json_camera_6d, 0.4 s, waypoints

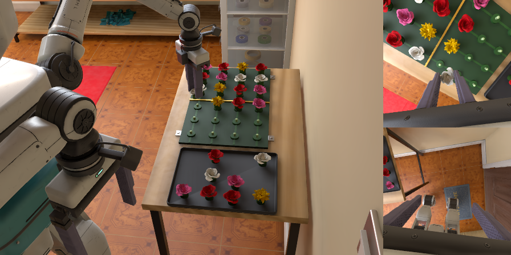R -148 175 713, 7 75 66, -44 62 -65, 128. L 12 -121 1338, 8 76 65, 52 53 -68, 34. Base. Camera 889, -7 -75 -66
{"right": {"position": [-0.148, 0.175, 0.713], "rotation": [0.893, 0.244, -0.377, -0.443, 0.616, -0.651], "gripper": 0.128}, "left": {"position": [0.012, -0.121, 1.338], "rotation": [0.854, -0.385, 0.350, 0.515, 0.528, -0.675], "gripper": 0.034}, "base": [0.000, 0.000, 0.000]}

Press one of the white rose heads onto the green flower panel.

{"right": {"position": [-0.147, 0.175, 0.713], "rotation": [0.893, 0.244, -0.378, -0.443, 0.616, -0.652], "gripper": 0.128}, "left": {"position": [0.017, -0.111, 1.384], "rotation": [0.854, -0.387, 0.348, 0.516, 0.539, -0.666], "gripper": 0.028}, "base": [0.000, 0.000, 0.000]}
